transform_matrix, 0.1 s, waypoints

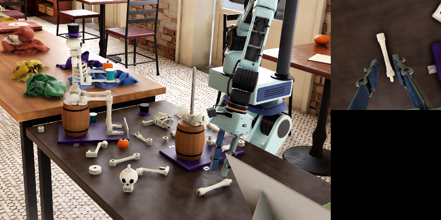R 468 385 76, 26 0 -97, 0 -100 0, 34. Base. Camera 1371 1295 741, -56 -75 -36, -81 59 4
matrix: 0.966 0.000 0.258 0.468 0.000 -1.000 0.002 0.385 0.258 -0.002 -0.966 0.076; gripper: 0.034
base: 0.000 0.000 0.000

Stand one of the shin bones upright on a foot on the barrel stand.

matrix: 0.968 0.001 0.249 0.470 0.001 -1.000 0.002 0.386 0.249 -0.001 -0.968 0.066
